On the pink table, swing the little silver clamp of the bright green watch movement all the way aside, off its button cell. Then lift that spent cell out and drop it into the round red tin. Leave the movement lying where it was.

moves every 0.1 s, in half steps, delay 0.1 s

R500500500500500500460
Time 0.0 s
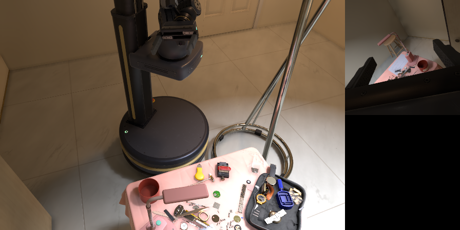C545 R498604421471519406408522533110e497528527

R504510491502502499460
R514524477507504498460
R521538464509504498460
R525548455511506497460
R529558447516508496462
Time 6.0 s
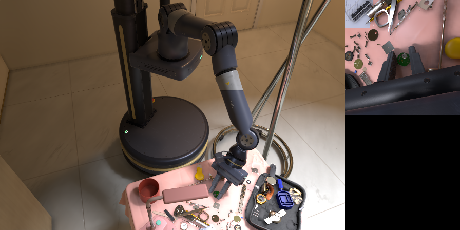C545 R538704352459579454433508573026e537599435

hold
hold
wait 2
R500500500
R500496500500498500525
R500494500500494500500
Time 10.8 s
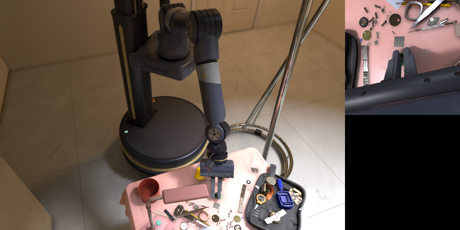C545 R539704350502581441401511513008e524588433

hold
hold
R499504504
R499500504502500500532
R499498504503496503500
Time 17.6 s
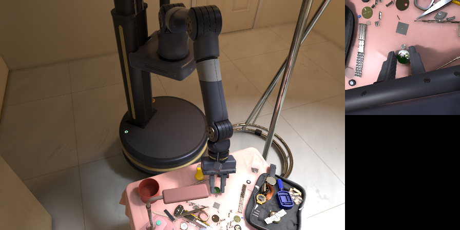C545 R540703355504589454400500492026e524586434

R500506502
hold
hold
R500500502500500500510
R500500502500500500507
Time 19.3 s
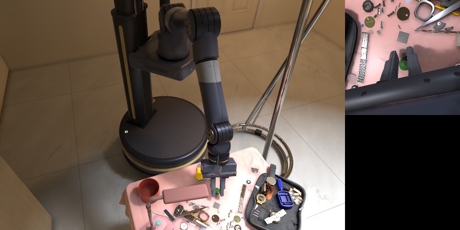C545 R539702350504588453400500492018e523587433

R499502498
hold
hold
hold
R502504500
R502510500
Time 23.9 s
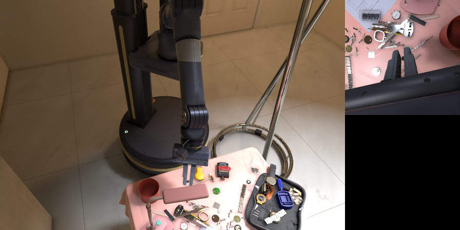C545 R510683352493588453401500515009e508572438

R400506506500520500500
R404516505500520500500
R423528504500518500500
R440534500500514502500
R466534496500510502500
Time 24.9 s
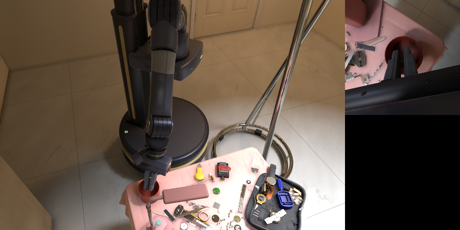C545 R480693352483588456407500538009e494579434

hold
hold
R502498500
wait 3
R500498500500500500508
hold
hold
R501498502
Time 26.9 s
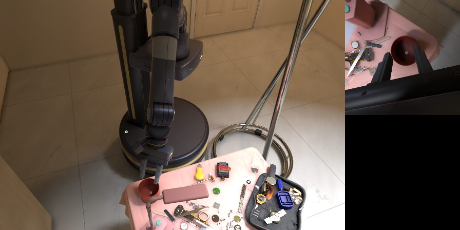C545 R481682354483588456407500538041e495570439

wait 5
R500500502
hold
hold
R500498502
hold
R502498500
R520498501500496500500
R541498500500492500500
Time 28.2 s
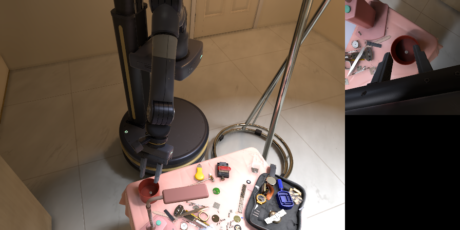C545 R481681354483588457407500538041e495569439

R556496499500490502500
R568498498500488500500
R581502499500486500500
R589504499500484500500
R593508500500484500500
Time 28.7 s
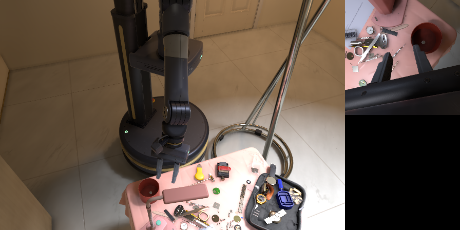C545 R497681354487588455404500528041e503569439

R595512501500484500500
R593518500500482500500
R593522500498482500500
R586530503499484498500
R582538503500484498500
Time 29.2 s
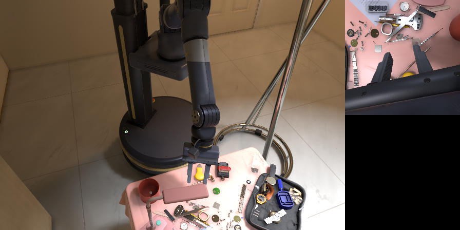C545 R523686353494588453401499512041e516573438

R567542504500484500500
R549544504500486500500
R528538503500490498500
R516530504499494498500
R505514503
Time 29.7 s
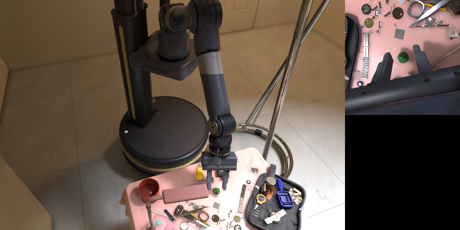C545 R539697354500589454400500500041e524582436

hold
hold
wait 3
R498498500
hold
hold
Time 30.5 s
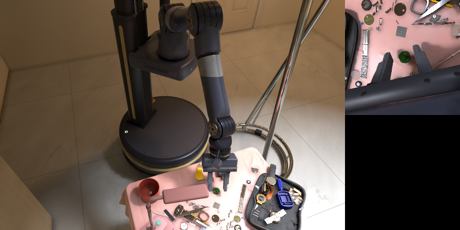C545 R540699354501588453400500498041e524583435

hold
R501510502500500500493
R503522505
R503522505
R500514502
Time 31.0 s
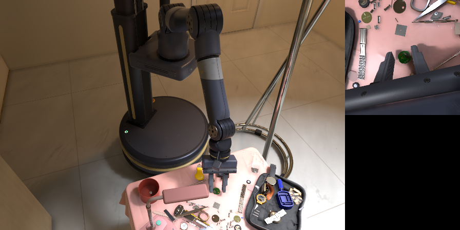C545 R540702355501588453400500498034e524585434

R500510502
R500506502
hold
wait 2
R498498500500500500497
R498498500500500500496
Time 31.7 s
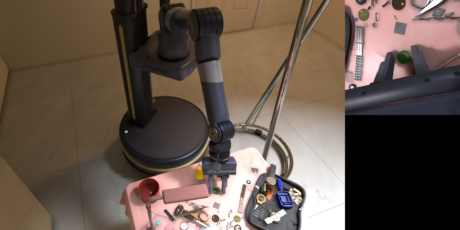C545 R540705355501588453400500498034e525587434

hold
R500500502500500500497
hold
R500498502500500500497
hold
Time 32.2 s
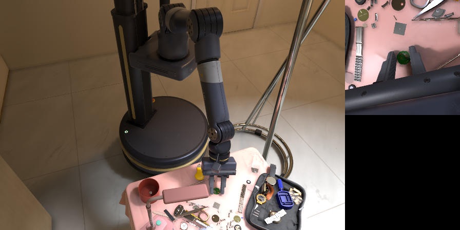C545 R540705354501588453400500498026e525587434

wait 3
R500496500
R500494498
R501494494500498500500
R502496490500496500500
R500498490500494500500
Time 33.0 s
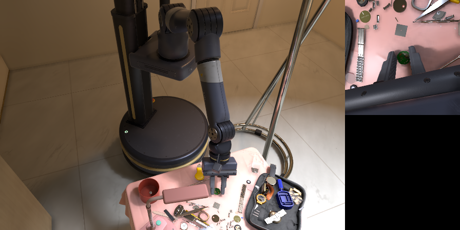C545 R540704353501588453400500497026e524587434

R500500490
R501502494500498500500
R502502499
hold
hold
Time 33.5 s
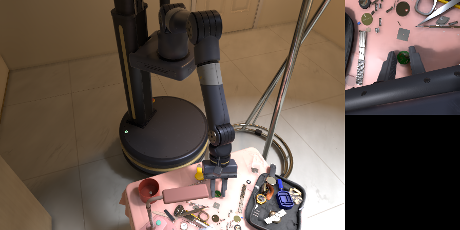C545 R541705352502588453400500495026e524589433

hold
R500498502500500500510
hold
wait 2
R498494500
R500488500
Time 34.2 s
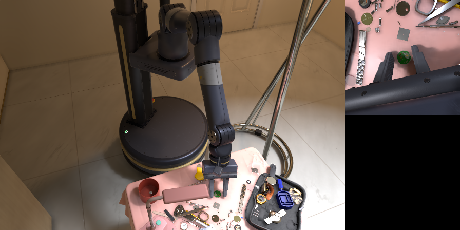C545 R541705352502589454400500495036e524589433

R500476502498500500524
R499464506
R500448510
R500428516
R499416522
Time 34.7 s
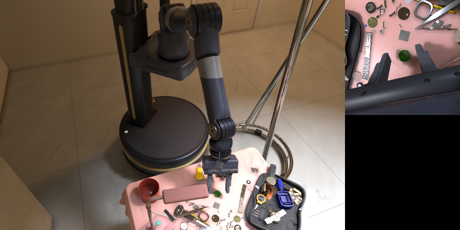C545 R540697352503588453400500495054e523583435

R498416526
R498430524
R498450518
R498472510
R499488504
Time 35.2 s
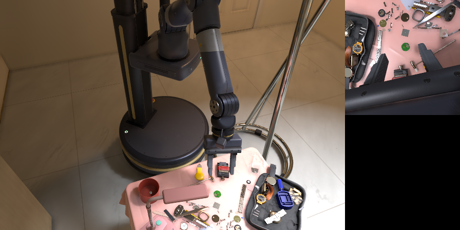C545 R540678358503588453400500495060e522567444

hold
hold
hold
hold
hold
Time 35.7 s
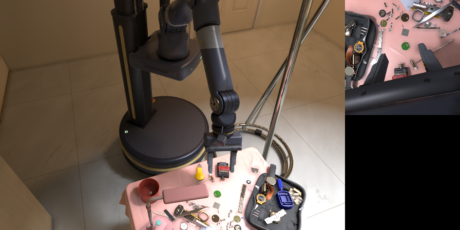C545 R540676359503588453400500495060e522566445

hold
hold
hold
hold
hold
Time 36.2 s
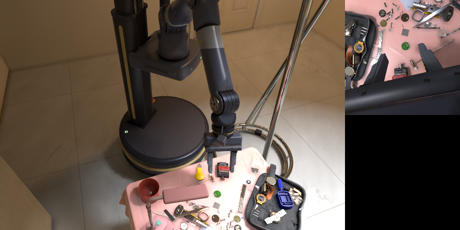C545 R540676358503588453400500495060e522566445

done
